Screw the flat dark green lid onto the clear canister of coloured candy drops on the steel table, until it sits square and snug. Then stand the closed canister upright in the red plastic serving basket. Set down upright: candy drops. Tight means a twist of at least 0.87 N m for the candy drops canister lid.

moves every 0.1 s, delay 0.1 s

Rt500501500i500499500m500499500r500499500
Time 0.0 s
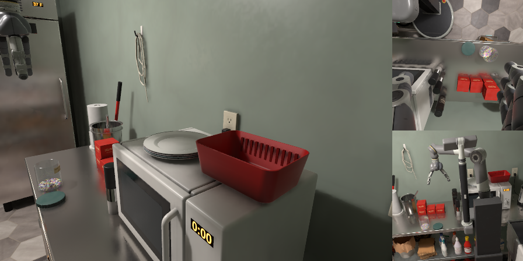C517 R354510453500600500437500578152t500408676i530590678m500590678r470590678e368449355

R500506501500499500500t500502501
R499516502500496500500t500508503i500496501m500496501r500496501
R498525504500493500500t500504500i500496500m500496500r500496500
R497532506500492500500i500496500m500496500r500496500
R497540507500490500500t500501498i500497499m500497499r500497499
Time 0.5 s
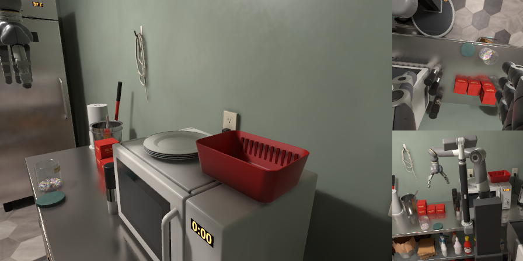C517 R354518454500600500431500573149t500413678i530585679m500585679r470585679e368449356

R497546508500489500500t500502498i500497499m500497499r500497499
R496548508501488500500t500503499i500496499m500496499r500496499
R496548509501487500500t500503500i500495500m500495500r500495500
R496549508501488500500t500504500i500495500m500495500r500495500
R496549509501488501500t500504500i500495500m500495500r500495500
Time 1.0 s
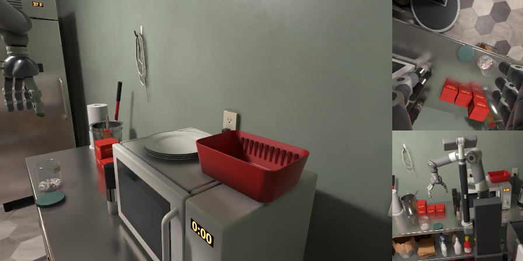C517 R352544459501600499417501555139t500417676i530579678m500579678r470579678e367450364

R496549509501487501500i500495500m500495500r500495500
R497549508501487500500t500503500i500495500m500495500r500495500
R497549508501488500500t500503500
R496549509501488500500t500504500
R496549509501488500500t500504500
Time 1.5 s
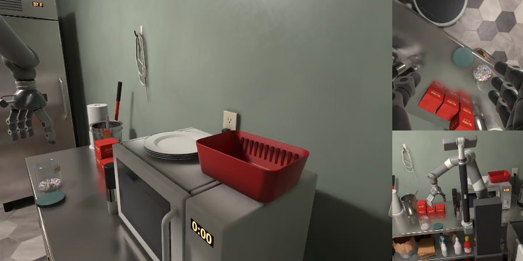C517 R350572463500600499406500534127t500422676i530572678m500572678r470572678e366453378

R496549508501488500500t500501500i500499500m500499500r500499500e495514531
R496549508501487500500t500504501i500497501m500497501r500497501e495516532
R496549509501487500500t500500499i500499500m500499500r500499500e497518534
R497548509501488501500t500502499e498520534
R496547509501488501500i500501500m500501500r500501500
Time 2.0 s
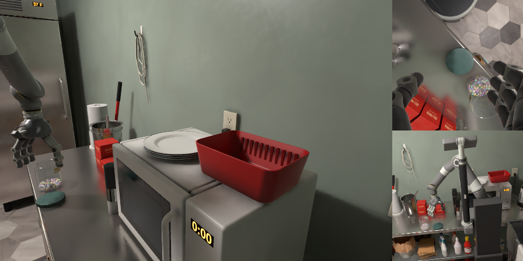C517 R347599468500600499401501511121t500426676i530570678m500570678r470570678e365462396

R496543508501489500500
R497536506501491500500
R498528505501493500500
R499521504501494500500
R499512502
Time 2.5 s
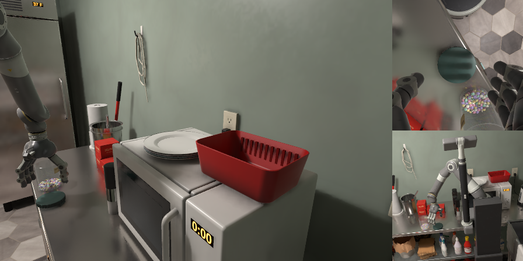C517 R345620472500600500400500493121t500427676i530571678m500571678r470571678e364473412

R500505500
hold
hold
R500500500t500501500
R500506500t500503501i500499500m500499500r500499500
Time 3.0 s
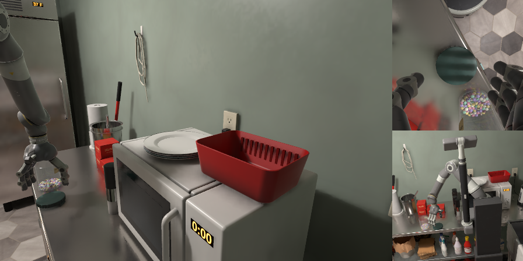C517 R345622472500600500400500491121t500427676i530571678m500571678r470571678e364475414

R500513500t500506501i500497500m500497500r500497500
R501519501t500502501i500499500m500499500r500499500
R501523501t500504500i500498500m500498500r500498500
R500524500t500497500i500501500m500501500r500501500
R500522500
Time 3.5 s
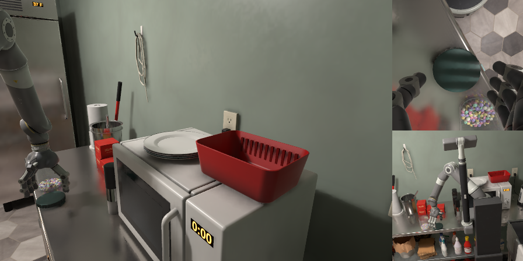C517 R346632472500600500400500491115t500431676i530570678m500570678r470570678e363480418

R500519500
R500515500
R500510500
R500507499
hold
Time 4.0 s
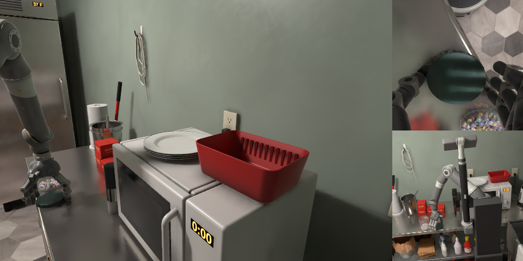C517 R345640472500600500400500491119t500428676i530570678m500570678r470570678e362486424

hold
Rr500499500
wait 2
R500500500t500500499
R500499500t500504499i500496500m500496500r500495500
Rt500505500
Rt500504500i500495500m500495500r500495500
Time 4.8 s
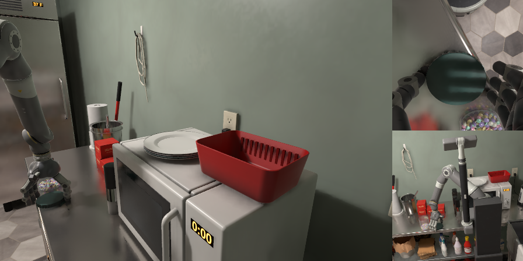C517 R345641472500600500400500491116t500430676i530569678m500569678r470568678e362487424

Ri500495500m500495500r500495500
Rt500502500i500495500m500495500r500495500
Rt500502500i500495500m500499500r500495500
Rt500503500i500495500m500501500r500495500
Rt500504500i500495500r500494500
Rt500504500i500495500m500501500r500495500
Rt500504500i500495500r500495500
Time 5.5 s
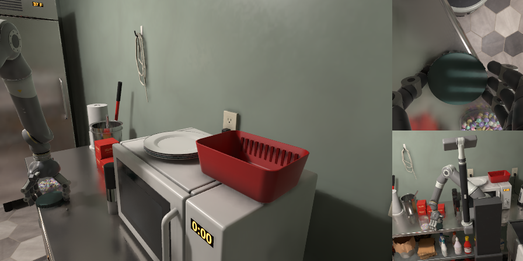C517 R345640473500600500400500491107t500434676i530559678m500565678r470558678e362487424

Rt500504500i500495500r500495500
Rt500499500i500495500r500499500
Rt500501500i500499500
Rt500510500i500496500m500495500r500495500
Rt500520500i500492500m500490501r500490500
Rt500526499i500488500m500487501r500487500
R500499500500499500500r500487500
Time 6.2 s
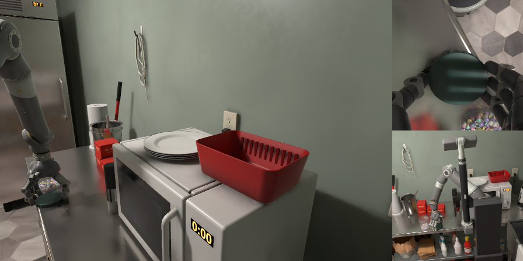C517 R345640473500600500400500491102t500438676i530554678m500563678r470555678e362487424

R500493500500497500500t500525498i500486499m500486500r500485499
R500485500500495500500m500487500
R500476499500492500500r500486499
R501469499500490500500
R501462500500488500500e507478480
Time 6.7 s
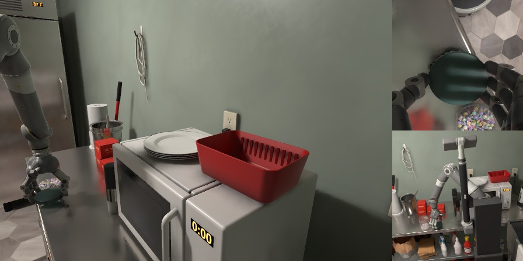C517 R345634472500600500401500483100t500438676i530554678m500562678r470554678e364483421

R499457501499485500500
R496454506499482500500
R493456513499481500500
R487464523499479500500
R480474532500478500500
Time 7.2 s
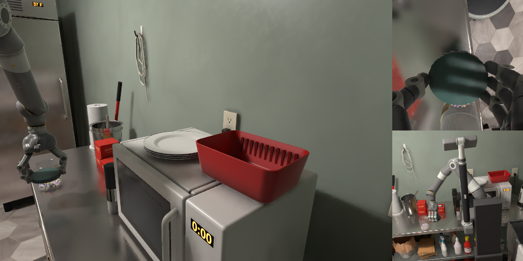C517 R344611475500600500411500454100t500438676i530554678m500562678r470554678e369471410

R476486537500480500500
R476495538500483500500
R479500534500487500500
R483501528500489500500
R487501522501492500500
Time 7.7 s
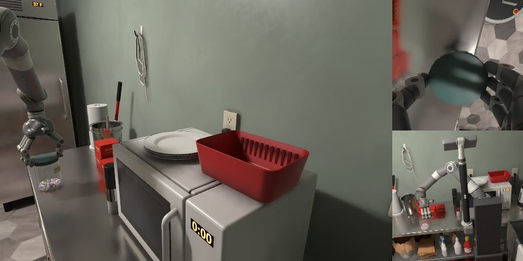C517 R332603494500600499433499426100t500438676i530554678m500562678r470554678e367480419

R491500516501494500500
R495500508
hold
hold
hold
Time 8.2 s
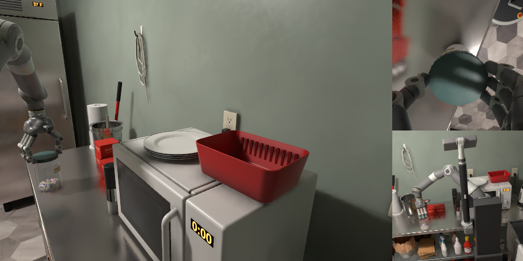C517 R328604502500600499440500420100t500438676i530554678m500562678r470554678e364486424

R504505499503500501500e501495496
R506509498505500503500
R505510497505500504500
R503510498504500504500
R501508500502500503500
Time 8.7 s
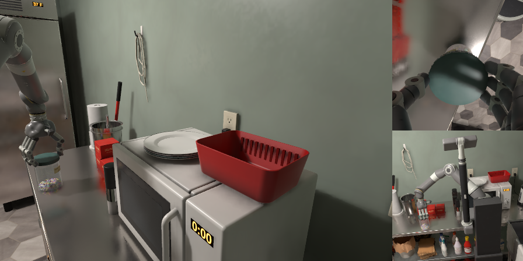C517 R329607501497600505440502420100t500438676i530554678m500562678r470554678e366484422

R500506500
R499503500
R497501501
R496500502
R497500503
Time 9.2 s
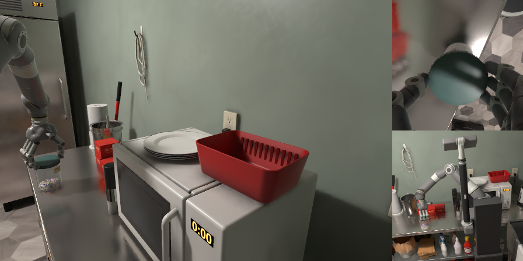C517 R329610501494600507440502420100t500438676i530554678m500562678r470554678e368485423

R497500503499500498500
R498501501498500496500
R498502501497500496500
R498502501497500496500
R498502501498500497500
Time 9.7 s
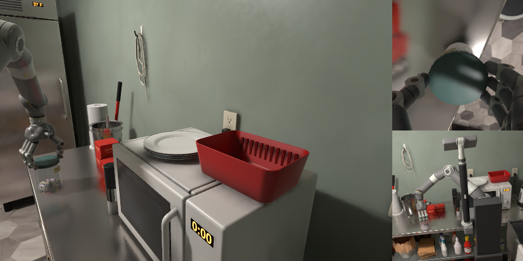C517 R328610502498600504440502420100t500438676i530554678m500562678r470554678e364487425

R499502501498500497500
R500503500
R501505499
R501506499
R501505499
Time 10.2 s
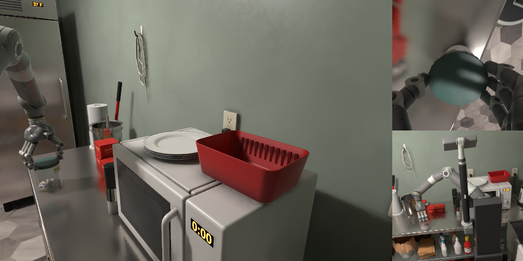C517 R327612503503600501440502420100t500438676i530554678m500562678r470554678e361490426

hold
R500501500
hold
hold
R500504500500500501500
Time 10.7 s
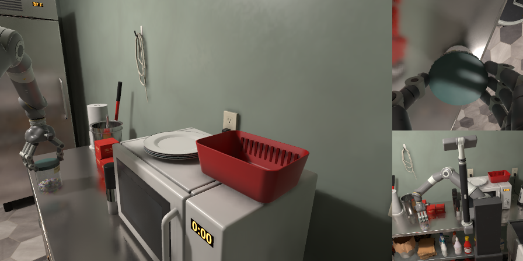C517 R327613503502600501440502420100t500438676i530554678m500562678r470554678e361491427

R501506500500501502500
R500508499500507502500
R500510499500515501500
R500510499499524500500
R500510499499534500500
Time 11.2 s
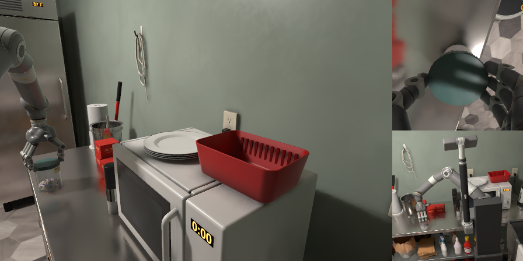C517 R327614503500600501432500427100t500438675i530554678m500562678r470554678e362491427

R500510499500544500500
R500509498500551500500
R500509498499554500500e480500497
R499509499499555500500
R499509499500555499500
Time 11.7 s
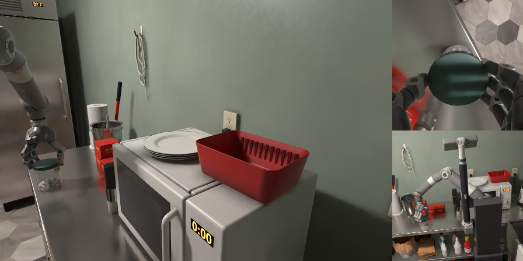C517 R327614502499600500400499502100t500438675i530553678m500562678r470553678e355490425

R499508498500555499500
R499508499499555500500
R499508499499556500500
R499508499500555500500
R499508499500554500500
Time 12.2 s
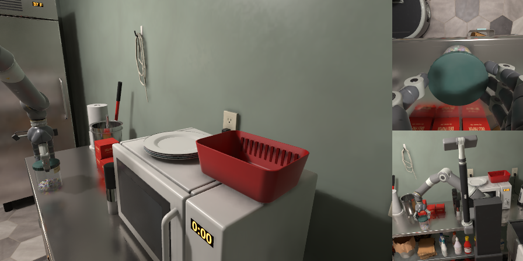C517 R327614502500600500452500588100t500438675i530553678m500561678r470553678e345490423

R499508499499548500500e479507497
R499508500499540500500
R499509499500530499500
R499510499500522499500
R500510499499512500500
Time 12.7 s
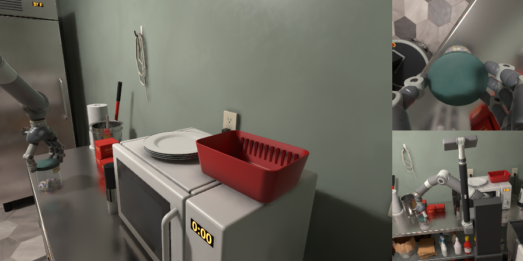C517 R327614502500600501531499595100t500438675i530553678m500561678r470553678e336491420

R500510499499504500500
hold
hold
R500507499
R500504500t500519500i500490500m500491501r500490500
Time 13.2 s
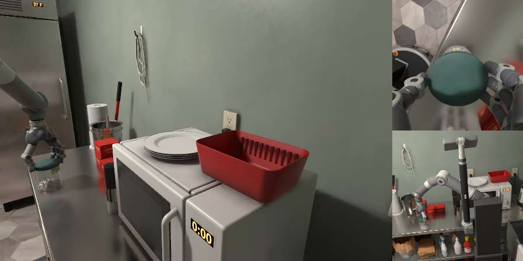C517 R327614503500600501540499591100t500438675i530553678m500561678r470553678e335491420

R500502500499500500500t500507500i500497500m500497500r500497500
R500500500t500499500i500501500m500501500r500501500
Rt500498500i500502500m500502500r500502500
Rt500497500i500503500m500503500r500503500
Rt500496500i500504500m500504500r500504500
Rt500497500i500507500r500508500
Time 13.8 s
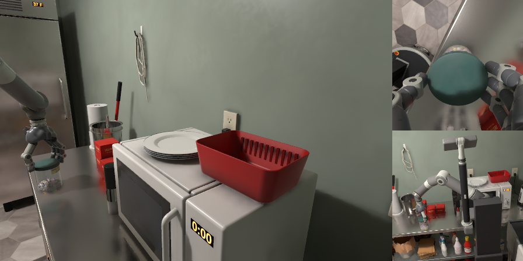C517 R327614503500600500540500591105t500435675i530556678m500564678r470556678e336491420

Rt500500501m500501500r500506500
Rm500497500
Rt500502500m500496500
R501499500
R502495500t500501500
R502491500t500504500i500495500m500496500r500495500
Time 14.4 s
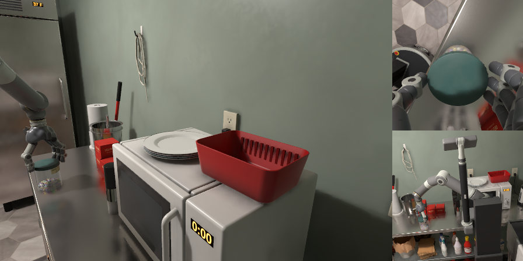C517 R327614503500600500540500591105t500435676i530562678m500563678r470562678e336491420

R502488500t500500501i500487500m500488500r500487500
R501487500i500487500m500496500r500487500
R500492500t500499500i500488500m500503500r500488500
Rt500511500i500498500m500497500r500498500
Rt500504499i500497500m500496500r500497500
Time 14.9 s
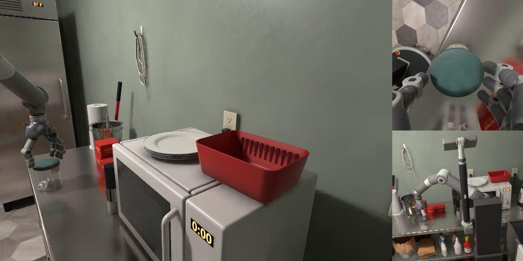C517 R327609503500600500540500591100t500435676i530549678m500558678r470549678e337488418

Rt500510500i500496501m500488500r500496501
Rt500512500m500488500
Rt500512500i500497500m500495500r500497500
Rt500504500m500495500
Rt500505500
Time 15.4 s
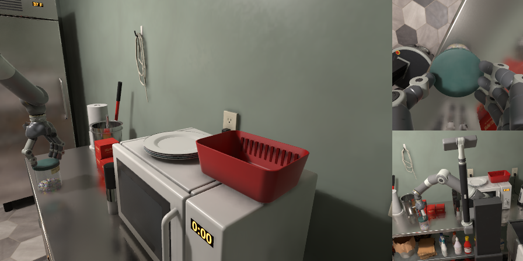C517 R327609503500600500540500591074t500449676i530545678m500547678r470544678e336489418

Ri500498500r500498500
Rt500509499i500495500m500496500r500495500
Rt500502500i500499500m500499500r500499500
R500501500i500501500r500501500
R500503500
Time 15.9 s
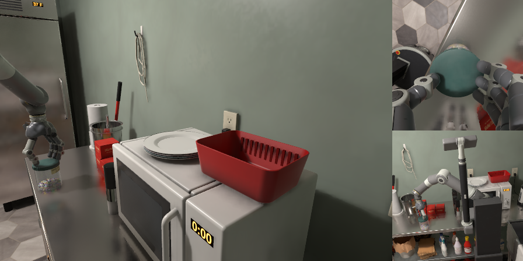C517 R327609503500600500540500591064t500456676i530541678m500543678r470541678e336489418

R500506500r500502500
R500509500i500501500
R500513499
R500516499499502500500m500501500
R500518499499504500500
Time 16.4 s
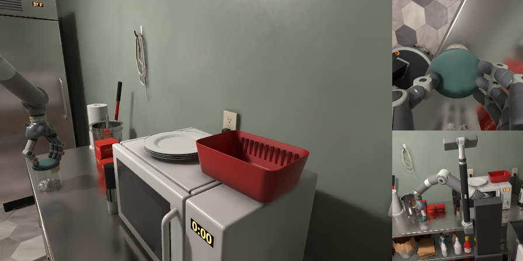C517 R327610503500600501541499591065t500455676i530542678m500543678r470542678e336489419

R500519499499506500500i500502501r500503501
R500520499499508500500m500502501
R500520499499508500500i500503501r500504501
R500520499499507500500
Rm500503501
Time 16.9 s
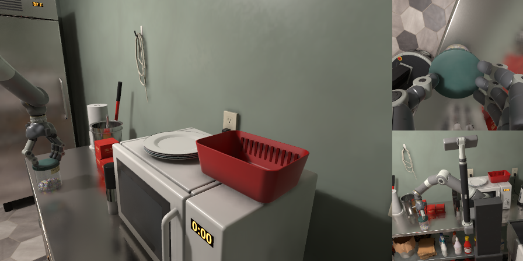C517 R327610503500600501550500587065t500454675i530542678m500542677r470542677e336490419

Ri500504501r500504502
Rr500504502
Rm500503502
R501520498499503500500i500502501m500502501r500502501
R501522498499505500500t500504500i500498500m500498500r500499500
R501524498499508500500t500508500i500496500m500496500r500496500
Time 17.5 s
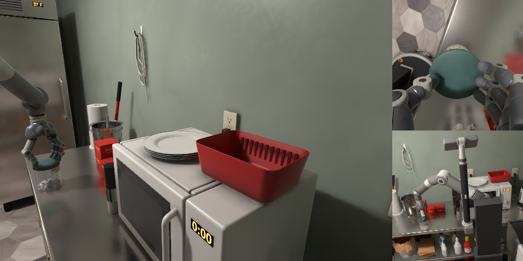C517 R327610503500600501552499586065t500455675i530542678m500543678r470543678e335490419

R501525498499510500500t500511499i500494500m500494500r500494500
R501526498499511500500t500512499
R501526498498512500500
R501526497498513500500
R501526495498512500500t500507500i500499500
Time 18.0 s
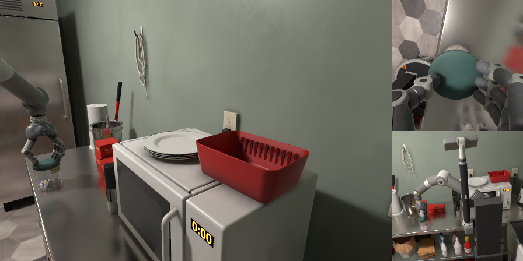C517 R327610504500600501563499577061t500457675i530539677m500541677r470542677e334491419

R501526495498511500500t500505501m500498501r500496501
R501525496498510500500t500503501i500501501r500497501
R500524496498508500500t500501501i500502501m500499501r500498501
R500523496
Rt500500501i500503501m500500501
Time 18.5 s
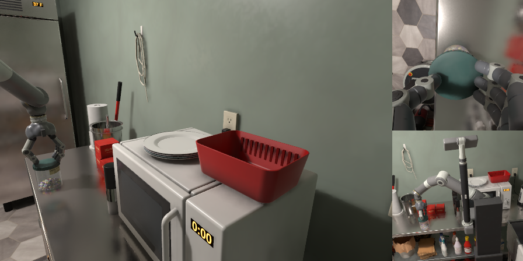C517 R327610504500600501574499567058t500459675i530538677m500541677r470542677e332491419

Rt500499501r500499501
hold
R500522496
R500516497
R501509498499501500500t500498502i500503501m500501501
R501504499499500501500t500491502i500510501m500507501r500506501
R501499500499500501500t500483501i500521501m500520501r500518501
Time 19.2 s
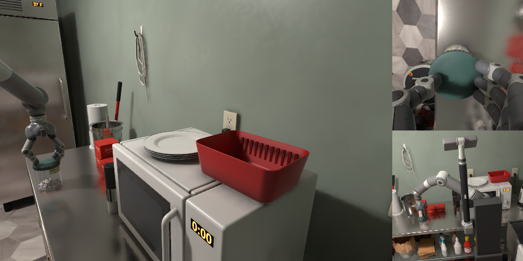C517 R327610504501600501574499567059t500459675i530539678m500541678r470542678e332491418

R501497500t500469500i500527500m500526500r500523501
R500497500t500475500i500523500m500523500r500522500
R500498499i500513499m500513499r500513499
hold
hold
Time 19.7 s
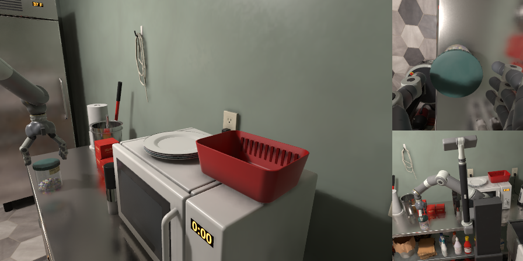C517 R327608504500600500574500567117t500429676i530569678m500569678r470569678e333490418

Ri500501500
hold
R500500499
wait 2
R501501499
hold
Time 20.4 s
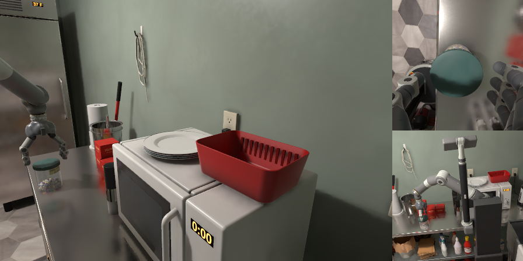C517 R327608503500600500574500567119t500428676i530570678m500571678r470570678e333490418

hold
R500500499
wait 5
R500501499
R500507499
R500513499
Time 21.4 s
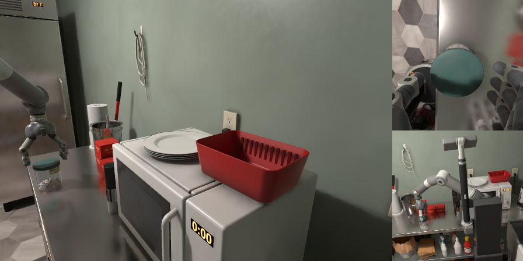C517 R327609503500600500574500567119t500428676i530570678m500571678r470570678e333490418

R501514500
R500511500
R500506500
hold
hold
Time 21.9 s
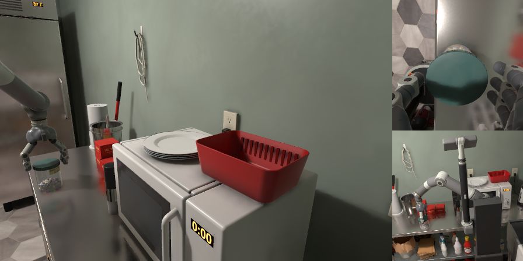C517 R328615503500600500574500567119t500428676i530570678m500571678r470570678e333492420

Rt500505500i500496500m500496500r500496500
Ri500495500m500495500r500495500
Ri500495500m500495500r500495500
Ri500495500m500495500r500495500
Rt500502500i500495500m500495500r500495500
Ri500495500m500495500r500495500
Rt500503500i500495500m500494500r500495500
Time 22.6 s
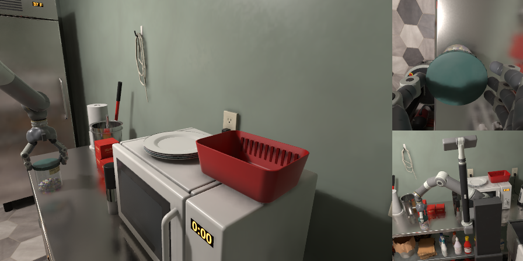C517 R328615503500600500574500567108t500432676i530563678m500563678r470563678e333492420

Rt500504500i500495500m500495500r500495500
Rt500504500i500495500m500499500r500495500
Rt500499500i500495500r500495500
Rt500499500i500495500r500495500
Ri500495500r500495500
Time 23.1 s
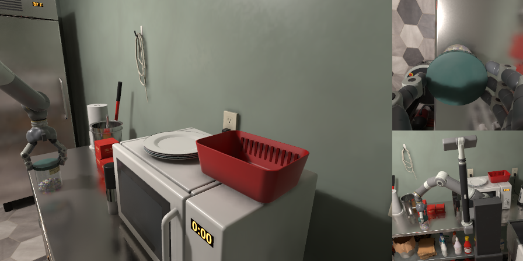C517 R327615503500600500574500567103t500434676i530556678m500561678r470555678e333492420

Ri500495500r500495500
Ri500499500r500495500
Rt500508500i500498500m500497500r500498500
Rt500518500i500494500m500493501r500495500
Rt500526499i500489499m500489500r500490499
Rt500528498i500487499m500487500r500487499
Rt500527498i500485499m500485500r500485499
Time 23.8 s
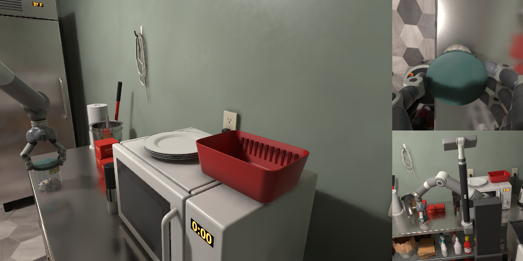C517 R327615503500600500574500567100t500436676i530552678m500560678r470551678e333492420

Rm500484500
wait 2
R500498500
R500491500e497492499
R500482500e497483499
R500476499e499478499
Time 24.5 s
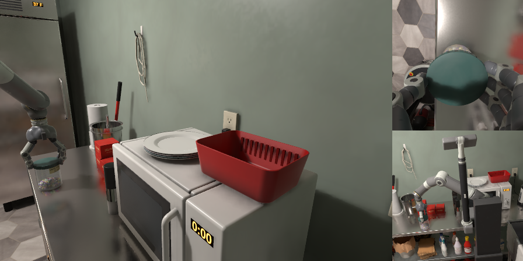C517 R327612503500600500574500567099t500437676i530552678m500560678r470551678e332491419

R501474499e501477499
R501477500e501478500
R500485500e500485501
hold
hold
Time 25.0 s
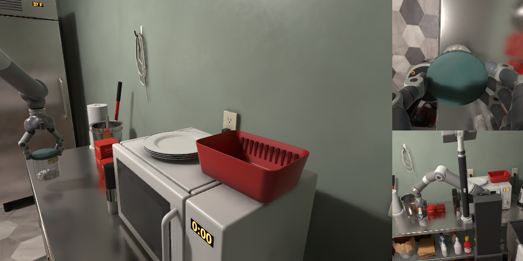C517 R328602503500600500574500567099t500437676i530552678m500559678r470551678e332480419

hold
hold
hold
hold
R506494497500501500500
R513489493500503500500
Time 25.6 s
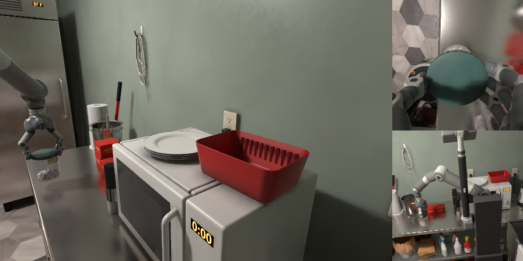C517 R327602503500600500574500567099t500437676i530552678m500560678r470551678e332480419

R520484490500505500500
R524480488500505500500
R529476485500506500500
R533472482499508500500
R537470481499509500500
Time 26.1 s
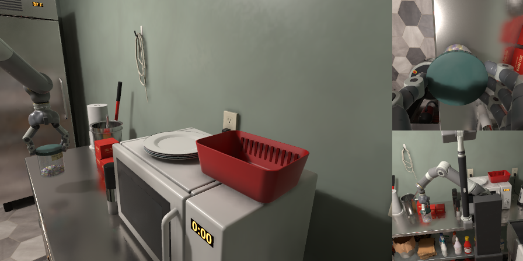C517 R339593497500600501580500560099t500437676i530552678m500559678r470551678e337470414

R538469481500509500500
R538469481500509500500
R537470481499509500500
R538470481499509499500
R538469481499509499500
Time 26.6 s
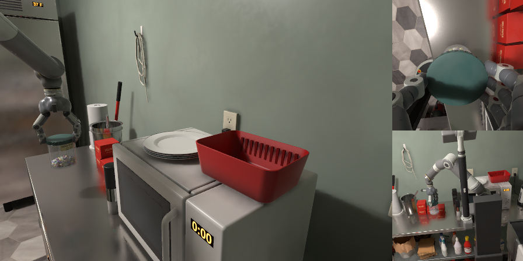C517 R359577487499600501589500545099t500437676i530552678m500559678r470551678e346457403

R538469481499509500500e512484481
R538470481499509500500
R537470482499508500500
R538469481499508499500
R538469481499509499500
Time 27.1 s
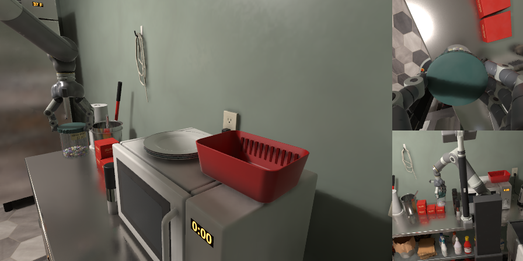C517 R380561476499600500596501529099t500437676i530552678m500559678r470551678e354448391

R538469481499509500500
R538470482500509500500
R538470482500509500500
R537469481499509500500
R537469482499509499500
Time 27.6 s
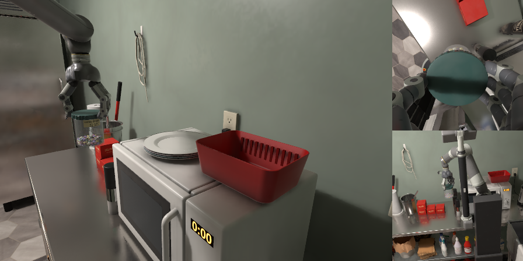C517 R401544466499600501599501512099t500437676i530552678m500559678r470551678e363442381

R538470482499509499500
R538470481499509500500
R538470481500508500500
R537471481500508500500
R538473480499509500500e505500500
